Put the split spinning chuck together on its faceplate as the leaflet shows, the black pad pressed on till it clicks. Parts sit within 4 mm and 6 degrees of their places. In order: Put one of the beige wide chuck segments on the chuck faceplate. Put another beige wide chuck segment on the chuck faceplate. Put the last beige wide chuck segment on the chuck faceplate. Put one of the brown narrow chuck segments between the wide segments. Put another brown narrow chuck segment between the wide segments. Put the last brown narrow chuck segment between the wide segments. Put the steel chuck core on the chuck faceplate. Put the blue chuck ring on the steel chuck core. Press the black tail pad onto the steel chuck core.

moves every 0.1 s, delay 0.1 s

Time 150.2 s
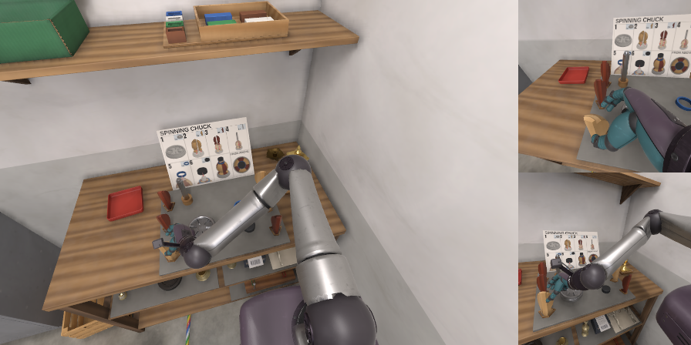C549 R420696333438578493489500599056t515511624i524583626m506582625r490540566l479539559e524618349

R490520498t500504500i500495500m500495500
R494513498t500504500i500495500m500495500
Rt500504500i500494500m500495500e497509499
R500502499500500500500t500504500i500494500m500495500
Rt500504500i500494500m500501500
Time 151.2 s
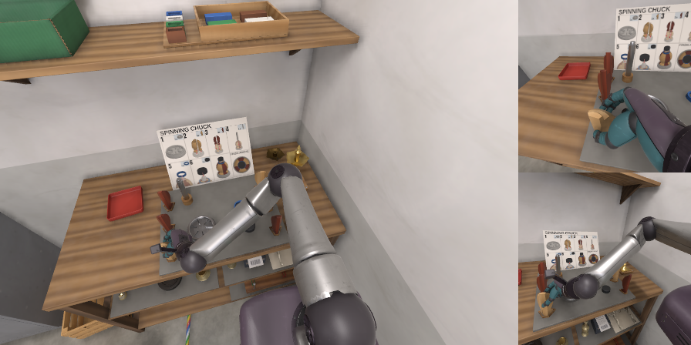C549 R415704333437578494490500600037t515519625i524570626m506572625r490540566l479539559e520624348

Rr500500497l501500497
Rt502523494i498487497m500489497r500500497
Rt501516497i498490498m500492498r500500497l501501498
Rr500500497l500500498
Rt502516497r500500497l500500498
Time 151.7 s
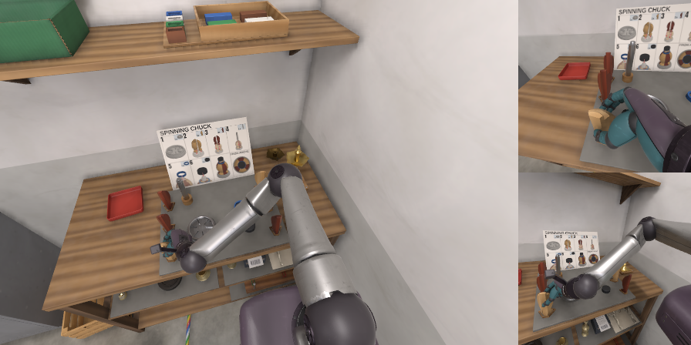C549 R415704333437578494490500600035t515521624i524570626m506571625r491540561l479540555e520624348

R501498499l500500498
R501493499
R501486500r499501498l500501499
R503479503
R507474508500501500500
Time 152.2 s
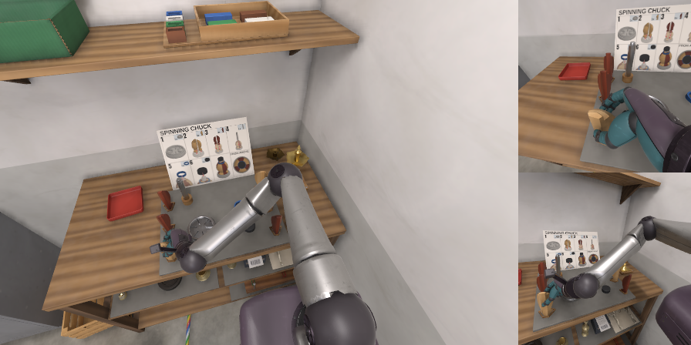C549 R416702333437578494490500600035t515520624i524570626m506571625r490540558l479540552e520624348

R516470521499502500500t502518496r500502499l500501499
R526469536499504500500t502520495i499489497m499491497e537473504
R536472550499506500500t502523494i499488497m499490497e548473503
R543478559498507500500t503524494i499487497m500489497e555475501
R544487562498508500500e553481499
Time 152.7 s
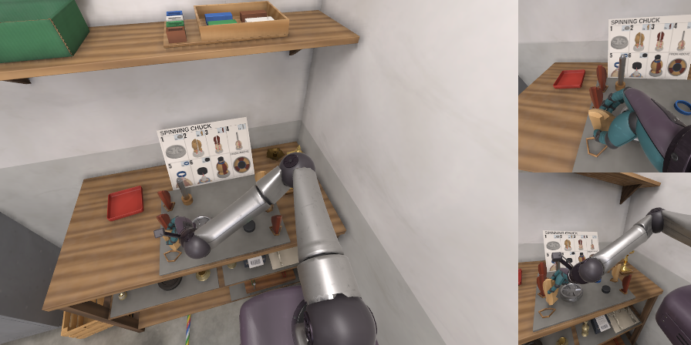C549 R422692342437578495493501600035t515521624i524569626m506571625r490542556l478542551e529614350

R543496560499508500500e545488497
R538505553499507500500
R532508545
R525508534500503500500
R519506524500502500500
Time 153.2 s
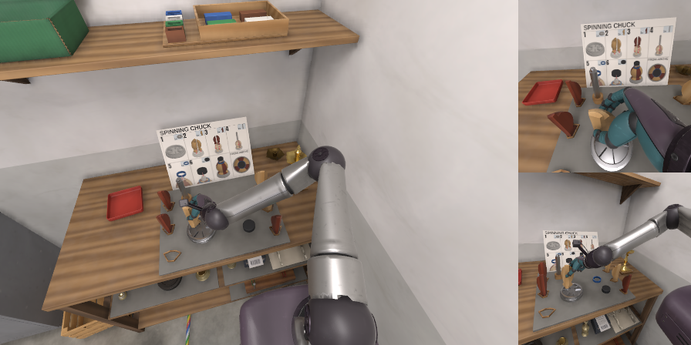C549 R436690364437578500503503600034t516521624i525569626m507571625r490542556l478542551e546609349

R513504515
hold
hold
hold
hold
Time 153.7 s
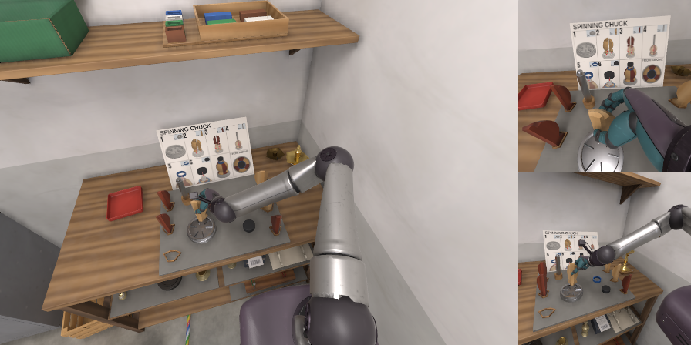C549 R441692371437578501504503600034t516521624i525569626m507571625r490542556l478542551e550609348

hold
R501501498500501500500
R501502496
R501504495501501499500
R501505495501501499500
R501505496
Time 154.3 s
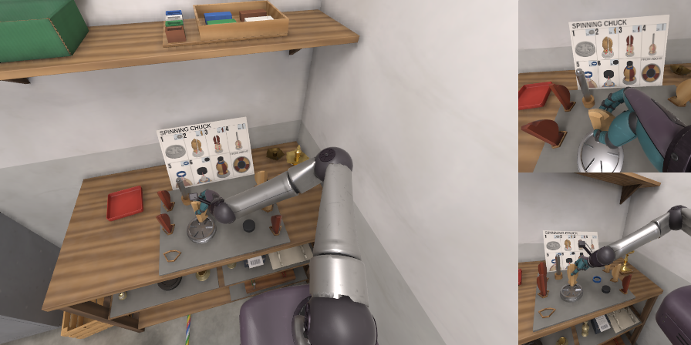C549 R441693370437578501506503600034t516521624i525569626m507571625r490542556l478542551e550609349

R501506497
R501506497500501500500
R502506498
R501506498
R501506499
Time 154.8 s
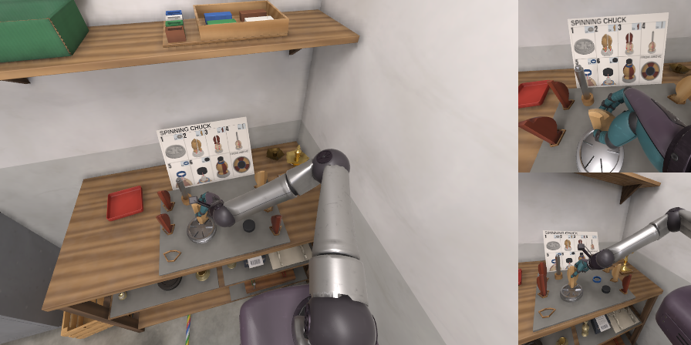C549 R441696370438578502507502600034t516521624i525569626m507571625r490542556l478542551e549611349

R501506499
R501505499
R501504498
hold
hold
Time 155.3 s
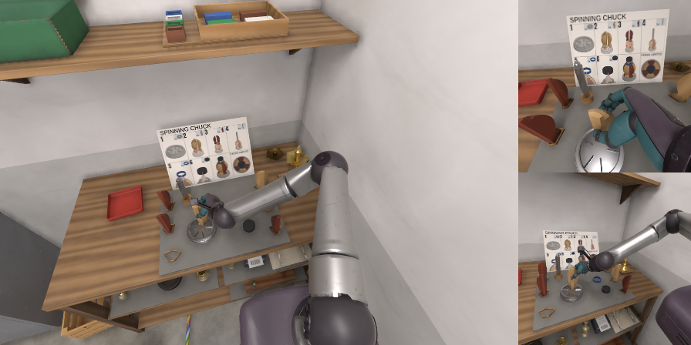C549 R441698370438578503507502600034t516521624i525569626m507571625r490542556l478542551e548613349

hold
R501499499t502512498i498493498m499494498
Rt499500500i499500500m500499500
Rt500498500i500502500m500502500
Rt500496500i501504500m500504500
R502497499t500491500i500513500m500510500r500499502l500499501
R503495499t500487500i499517499m500515500r500497503l501497503
R505492499t500491500i499511500m500511500r500499506l500498505e506497499
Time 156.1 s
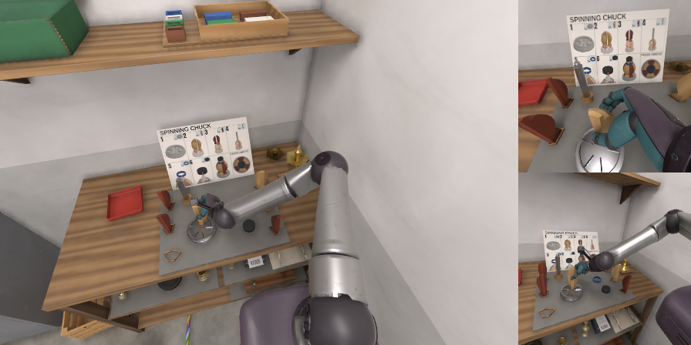C549 R441698370438578502507502600051t516513625i525580626m507579626r490542557l478541552e548613349

R507489499i499504500m500505500r500499504
R509485499r500500503l500500502
R511482500t499500500r500500502l501500502
R514478502501500498500r500500502
R519477506500499495500r500500502l501500502
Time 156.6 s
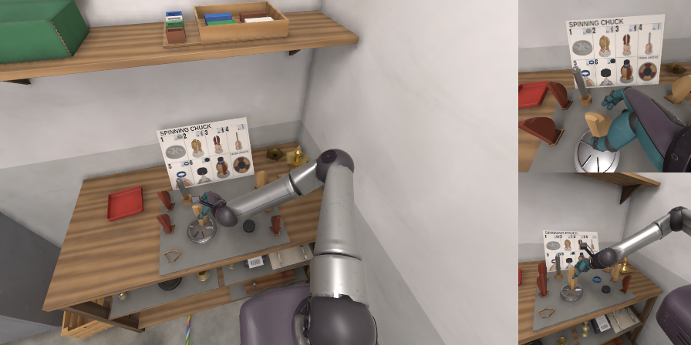C549 R444694370438578503507502600066t515506625i523587626m507587626r490540563l479539557e551611348

R530479519500498486500r500500502l500500502e503448490
R540483532499496477500r500500502e492431485
R548487545499494466500l500500501e473422481
R550490552499493458500e458429480
R549492555500493453500e449448484
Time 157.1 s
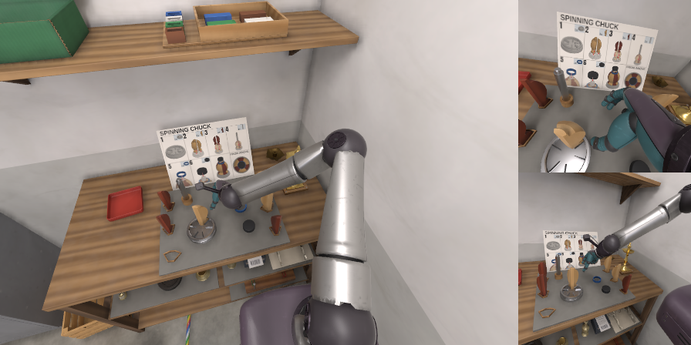C549 R457689379460592500503501600066t515507625i523587626m507587626r490540566l479539559e551592345

R546494554501492451500e448471490
R545497552502492450500e450492497
R546499551503491449500e453508503
R548502550503492451500
R548504549504493455500
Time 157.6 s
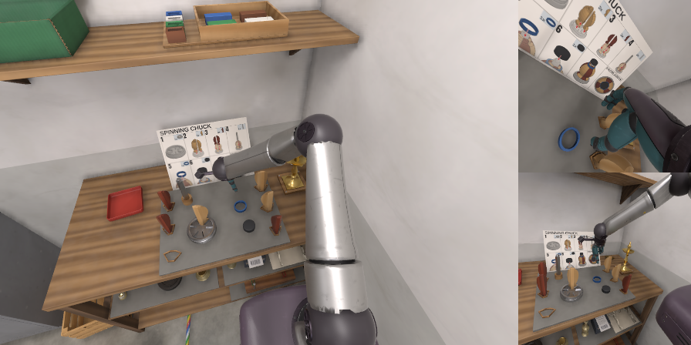C549 R478688401523597502493500600066t515507625i523587626m507587626r490540566l479539559e533579341

R545507544504494463500
R540510536504495472500
R532513525503496482500
R524514515502498489500
R514511507
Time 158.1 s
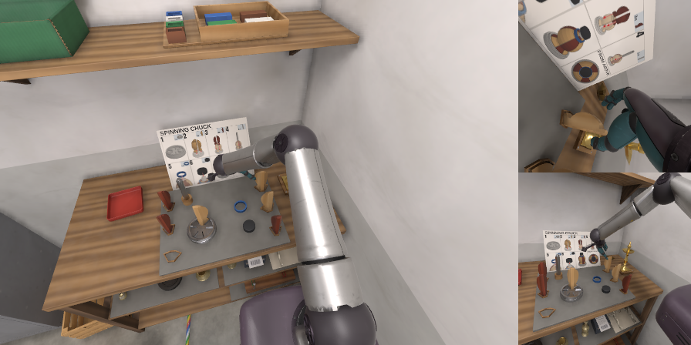C549 R495691416560580508486501599066t515507625i523587626m507587626r490540566l479539559e523588343

hold
R503503500
hold
hold
hold
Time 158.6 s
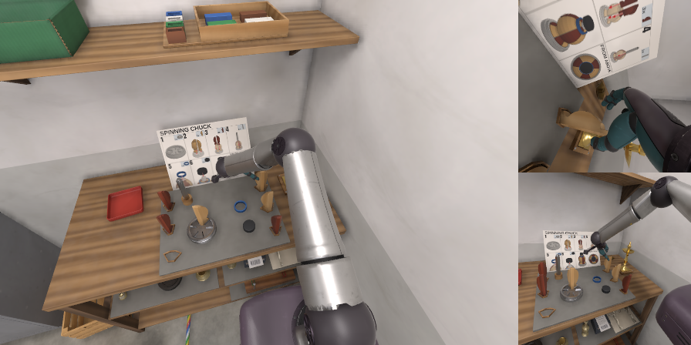C549 R497693418562578509485500599066t515507625i523587626m507587626r490540566l479539559e522591344

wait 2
R505506499t500504500i500497500m500495500
R510513500
R514521500500499501500t500504500m500495500
R516524501t500504500i500497500m500495500
R515524501t500504500i500497500m500494500
R513520501501499500500t500504500i500497500m500494500
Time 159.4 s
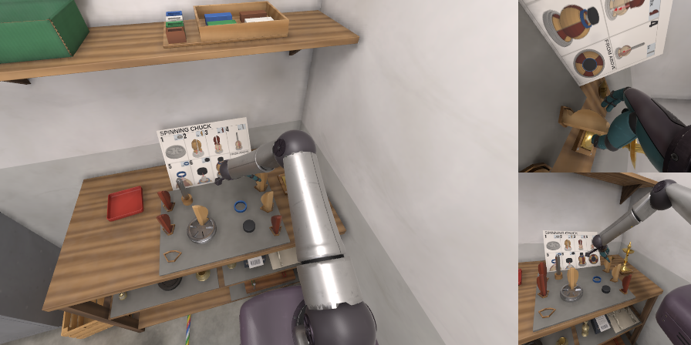C549 R500698418562578509485500599056t515511625i523584626m507581626r490540566l479539559e523593345

R509513500t500504500i500496500m500494500
R505507499t500504500i500495500m500494500
Rt500504500i500495500m500494500
Rt500504500i500494500m500499500
Rt500504500i500493500
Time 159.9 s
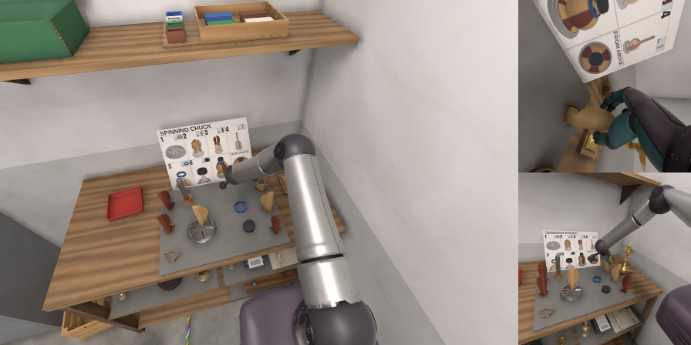C549 R503704418562578510484500599042t515517625i523577626m506571626r490540566l479539559e523596346

Rt500505500i500493500
Rt500501499i500498499m500498499
Rt501509498i500494498m500494498r500500499l500500499
Rt502518496i499490498m499490497r500500497l501500498
Rt502524494i499488497m499489496l501500497
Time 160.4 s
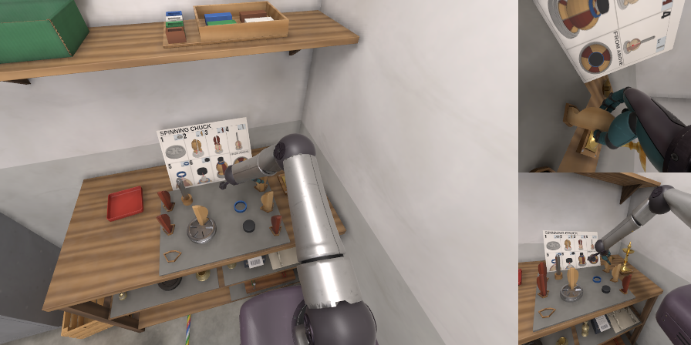C549 R503704418562578510484500599037t515520624i524572625m507571625r490540566l479539559e523596346

Rr500500497
Rt502523494i499487497m500489497r500500497l501500497
Rr500500497
Rr500500497l500500498
Rr500500497l500500498
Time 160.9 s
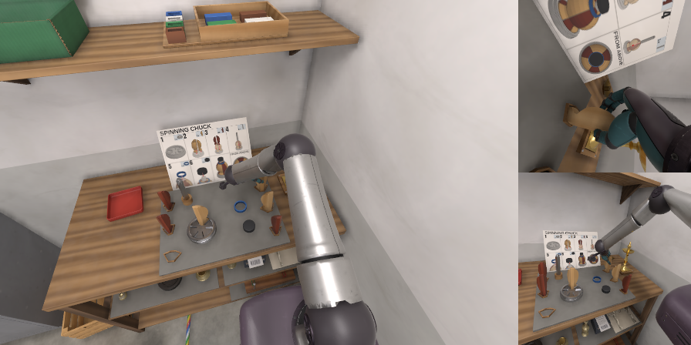C549 R503704418562578510484500599034t515521624i524571625m506570625r490540560l480539554e523596346

hold
R501496499
R501489499i498488497r499501498l500501499
R499482496500499500500
R496477491500497500500
R487476479499492500500r500502499l500501499
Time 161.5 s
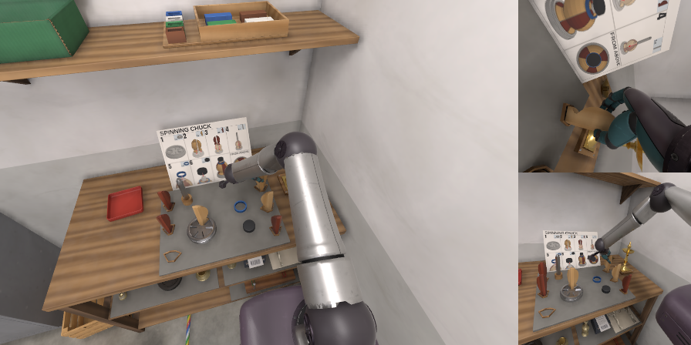C549 R503701418562578511484500599034t515521624i524571625m506570625r490541557l479540552e524595346

R475477463499485500500
R464480447499477500500
R456482435500469500500e498462483
R453484429500464500500e500464483
R453485428499460500500e502467483
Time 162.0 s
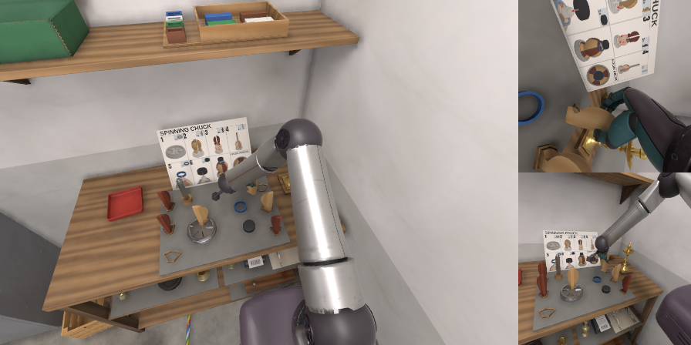C549 R491693403558578526459500591034t515521624i524571625m506570625r490542556l478541551e523582341

R454485429499457500500e504471484
R456486431499456500500e507475486
R457487432499455500500e509479488
R458487434499455500500e511483491
R459487435499455499500e512487493
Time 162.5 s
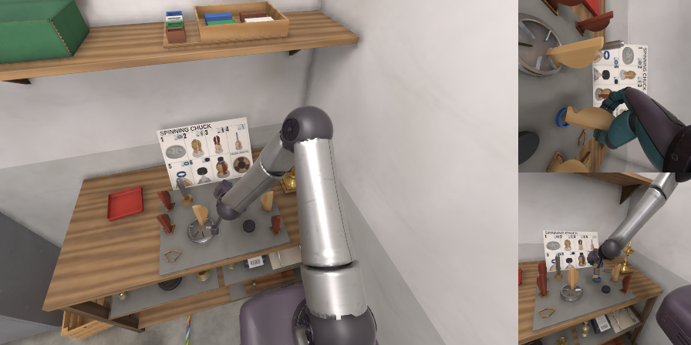C549 R472688378535578552417501555034t515521624i524571625m506570625r490542556l478541551e525571335

R459487435499455499500
R456487436500455499500
R452488436500455500500
R447495448500457500500
R443507468500461500500e497524515
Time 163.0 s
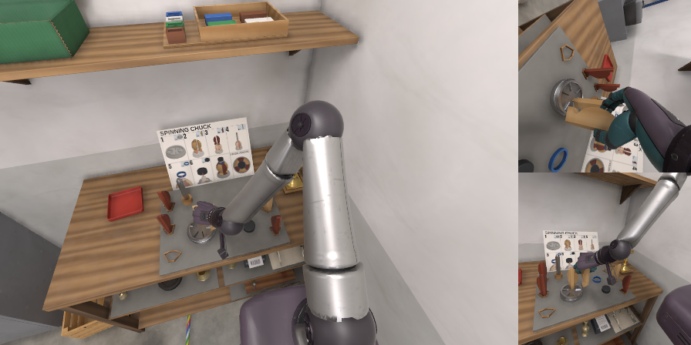C549 R454683354501578563400502499034t515521624i524571625m506570625r490542556l478541551e528566333

R446517492500467500500t500523494r500501499l500501500
R455523512500474500500
R467523522500480500500
R478519523500486500500
R486514518
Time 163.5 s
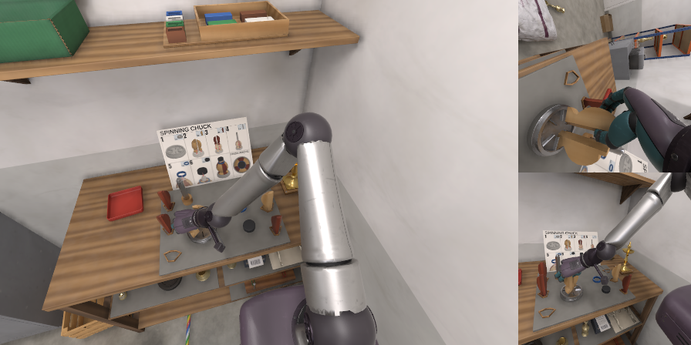C549 R435689351477578559408503461034t514521624i524571625m506570626r490543556l478542551e527577339

R493508510500496501500
R497503504
hold
hold
hold
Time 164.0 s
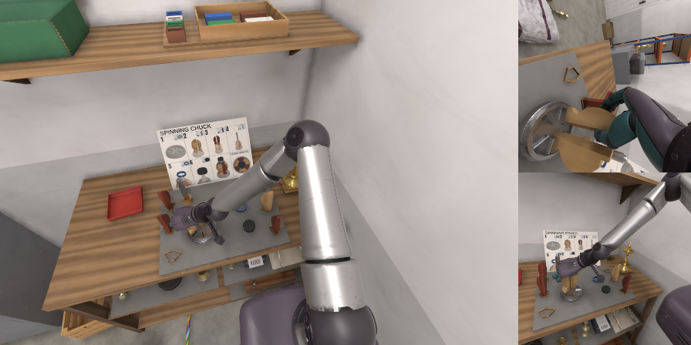C549 R432692355474578557410502456034t514521624i524571625m506570626r490543556l478542551e528584343

Rt503523494m500489496
R502501500
R502503501
R503504501500501501500
R503505501
R503505501
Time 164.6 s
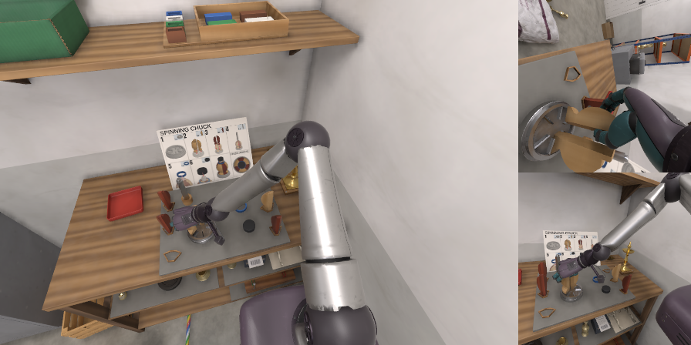C549 R432693356474578557410502456034t515521624i524571625m507570625r490543556l478542551e529585343

R502506501500501501500
R502506501500501501500
R502506500
R502506500
R501506499
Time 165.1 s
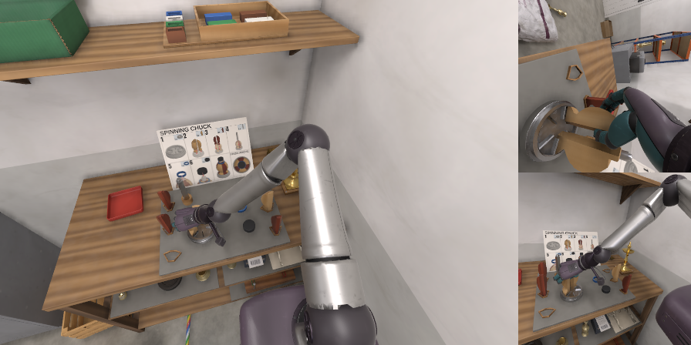C549 R432696356474578557410501457034t515521624i524571625m507570625r490543556l478542551e530589345

R501507499
R501506499
hold
hold
hold
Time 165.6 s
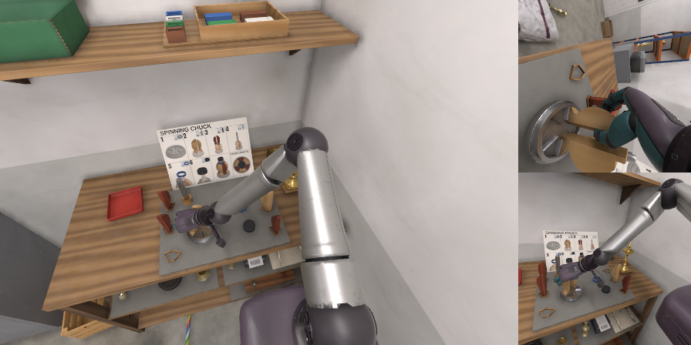C549 R432699356474577557410501457034t515521624i524571625m507570625r490543556l478542551e529591346

Rt501518496i499491498m500492497
Rt500506499i500497499m500497499
Rt500499500i500501500m500501500
R501499499t500497500i500503500m500503500
R502497498t500495500i500505500m500505500
R502495497t500485500i500516500m500517500r500498504l501498502
R503492496t500489500i500513500m500514500l501497503
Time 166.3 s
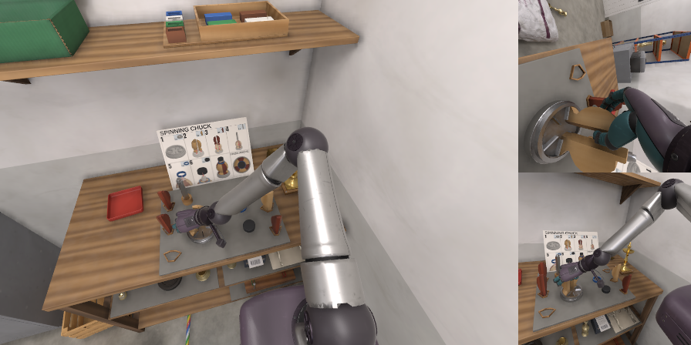C549 R432699356474577557410501457045t515516624i524576625m507575626r490543556l478542551e529591346

R504489494i500507500r500498507l500499504
R504485492t500499500l500499503
R505481490m499500500r500500504
R508476489r500500502l500500502
R511471489r500500502l501500502
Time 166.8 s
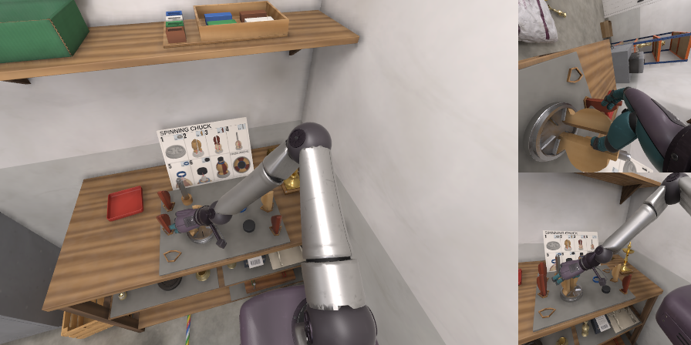C549 R433694354474577558410501457065t515507624i524586626m506587626r490540564l478539556e530587344

R518466493r500500502
R524464498l500500502
R525468503l500500502
R522475505
R515485504
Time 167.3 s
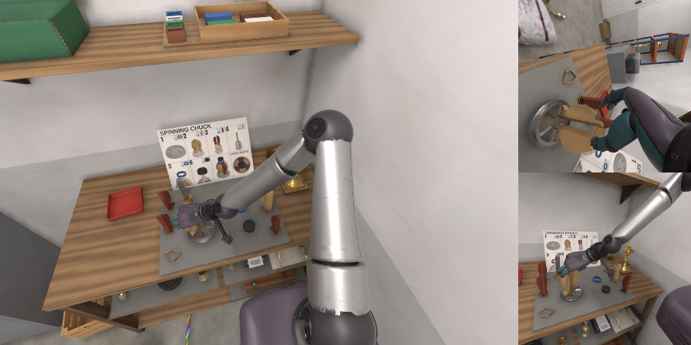C549 R440682353474577558410501457065t515507624i524586626m506587626r490540566l479539559e537575339

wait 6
R502499499
hold
hold
hold
hold
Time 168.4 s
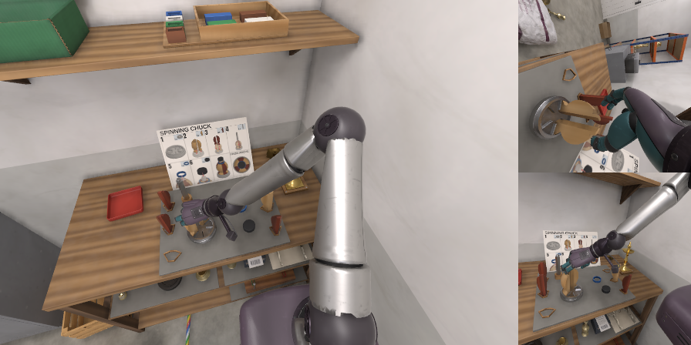C549 R443679354474577558410501457065t515507624i524586626m506587626r490540566l479539559e541572337

Rt500498500i498503500m500494498
Rt500492501i496509501m499478490
Rt500486500i494515500m499464472
Rt500485499i493514498m500466461
Rt500490498m501481463
Ri497504499m501494479
